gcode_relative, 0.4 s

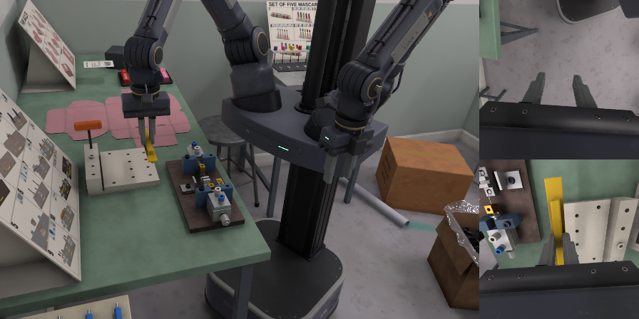R 476 -165 126, 1 0 -100, 87 -49 1, 11. L 281 276 147, 0 0 -100, -93 37 0, 44. Base. Camera 1019 578 633, -67 -53 -52, -66 75 7

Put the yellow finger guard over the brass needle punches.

T1 G91 G1 X-58.5 Y93.4 Z2.0 A0.0 B0.0 C0.0 S0.2
